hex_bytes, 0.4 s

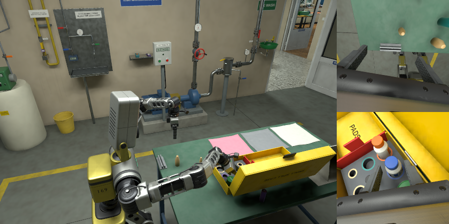R 405 938 928, 74 67 -8, -10 0 -99, 51. L 22 784 1141, 0 100 0, 9 0 -100, 110. Base. Camera 1037, -1 49 87, 100 2 0

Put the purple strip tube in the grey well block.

7108F74B68E87D772F8A6800800800800800800000800800800
